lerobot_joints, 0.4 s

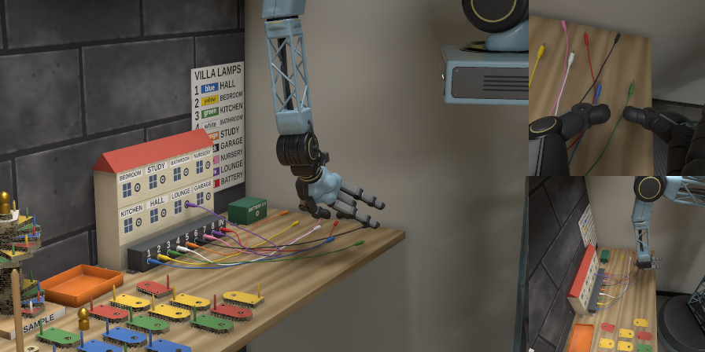R joints 21 74 -1 114 85 -40 93, 422 -333 91, -28 -58 -76, -94 31 11, 16, tips 0 -21 158, 30 125 157, 0 19 160, -30 125 156. Torso joints 826. Base. Camera 234 1792 709, 17 -96 -23, -98 -17 0
{"j1.pos": 20.7, "j2.pos": 73.6, "j3.pos": -0.6, "j4.pos": 114.1, "j5.pos": 85.4, "j6.pos": -39.7, "j7.pos": 92.7, "grip.pos": 11, "thumb_x.pos": 0.0, "thumb_y.pos": -20.9, "thumb_z.pos": 157.9, "index_x.pos": 30.3, "index_y.pos": 124.8, "index_z.pos": 156.9, "middle_x.pos": 0.0, "middle_y.pos": 18.8, "middle_z.pos": 160.5, "ring_x.pos": -30.3, "ring_y.pos": 125.2, "ring_z.pos": 156.5, "t1.pos": 825.9, "forward.pos": 0.0, "left.pos": 0.0, "turn_left.pos": 0.0}

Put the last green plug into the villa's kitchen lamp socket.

{"j1.pos": 24.4, "j2.pos": 78.1, "j3.pos": -0.3, "j4.pos": 111.2, "j5.pos": 91.3, "j6.pos": -38.8, "j7.pos": 94.8, "grip.pos": 11, "thumb_x.pos": 0.0, "thumb_y.pos": -21.0, "thumb_z.pos": 157.8, "index_x.pos": 30.3, "index_y.pos": 124.4, "index_z.pos": 156.3, "middle_x.pos": 0.0, "middle_y.pos": 18.2, "middle_z.pos": 160.6, "ring_x.pos": -30.3, "ring_y.pos": 125.2, "ring_z.pos": 156.5, "t1.pos": 826.0, "forward.pos": -0.1, "left.pos": 0.0, "turn_left.pos": 0.0}
